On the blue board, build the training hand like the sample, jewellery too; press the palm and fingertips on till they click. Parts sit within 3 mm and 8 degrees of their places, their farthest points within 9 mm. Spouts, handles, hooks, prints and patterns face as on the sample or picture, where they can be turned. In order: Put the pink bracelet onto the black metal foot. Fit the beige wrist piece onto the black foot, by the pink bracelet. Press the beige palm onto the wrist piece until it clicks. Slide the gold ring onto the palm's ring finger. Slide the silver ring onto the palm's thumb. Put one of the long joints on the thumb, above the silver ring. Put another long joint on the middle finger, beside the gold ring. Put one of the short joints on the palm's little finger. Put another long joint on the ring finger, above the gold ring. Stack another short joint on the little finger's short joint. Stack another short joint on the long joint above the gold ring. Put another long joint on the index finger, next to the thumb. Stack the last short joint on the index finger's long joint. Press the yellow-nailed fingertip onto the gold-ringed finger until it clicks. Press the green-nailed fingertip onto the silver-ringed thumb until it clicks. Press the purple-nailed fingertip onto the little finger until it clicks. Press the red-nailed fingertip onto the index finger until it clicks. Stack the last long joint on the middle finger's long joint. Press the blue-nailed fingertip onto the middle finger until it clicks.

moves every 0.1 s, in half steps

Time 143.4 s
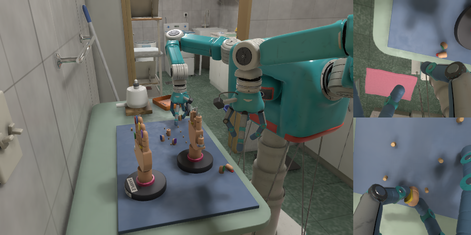C524 R502619521500600500403500523012t500487622i579500620m500513622r419500620e497542590 L545580402500600501405500532034t500524623i596500609m500476623r408500613e599510357

R493434463500492500500
R488424443500488500500i497500501e479466454
R485422432500484500500
R488426423501482501500
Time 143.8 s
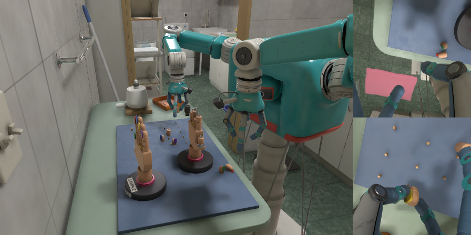C524 R499603510500600500401500514012t500487622i576500621m500513622r419500620e493535580 L545580402500600501405500532035t500524623i596500609m500476623r408500613e599510357

R491430418500482500500
R494434415500480500500
R498436414500480500500
R505438412499480501500
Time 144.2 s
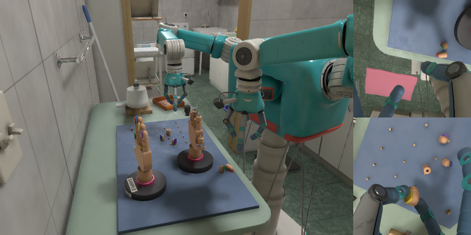C524 R497589491500600501400500499012t500487622i576500621m500513622r419500620e488530562 L545580402500600501405500532035t500524623i596500609m500476623r408500613e599510357

R510438411499480501500
R515440411500478500500
R521442411500478500500e510470408
R525444410499480501500
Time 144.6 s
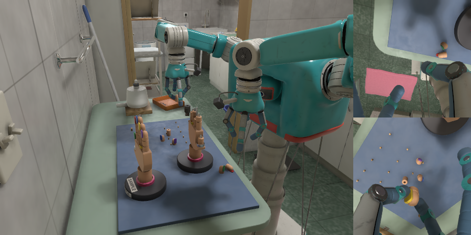C524 R500576471500600501402500483012t500487622i576500621m500513622r419500620e488525542 L545580402500600501405500532035t500524623i596500609m500476623r408500613e599510357

R531446410499480501500
R538452412500478500500
R542460414500478500500
R546472418499480501500
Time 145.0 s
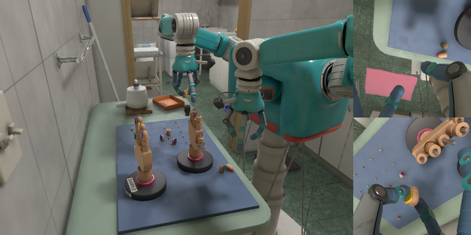C524 R508566451500600501406500467012t500487622i576500621m500513622r419500620e494520521 L545580402500600501405500532035t500524623i596500609m500476623r408500613e599510357

R543488432499482501500
R530506458500488500500
R513516482
R504510496499500501500
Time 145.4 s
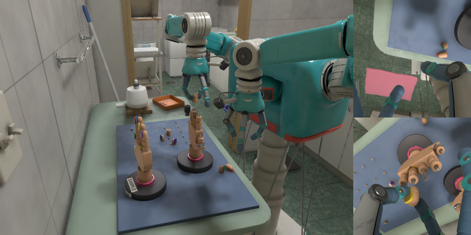C524 R514567441500600501409500458012t500487622i576500621m500513622r419500620e499521510 L545580402500600501405500532035t500524623i596500609m500476623r408500613e599510357

R501502501499500501500
R501498501
hold
R501500501
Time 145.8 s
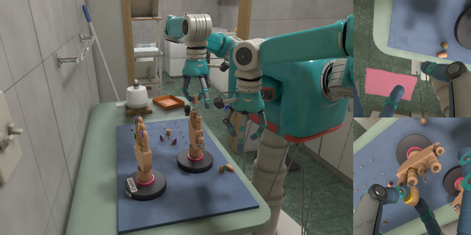C524 R514567441499600500409500458012t500487622i576500621m500513622r419500620e498521511 L545580402500600501405500532035t500524623i596500609m500476623r408500613e599510357

R501508501500502500500
R501514501499504501500e497502503
R501518501497504500500e497500503
R501516501e496506501
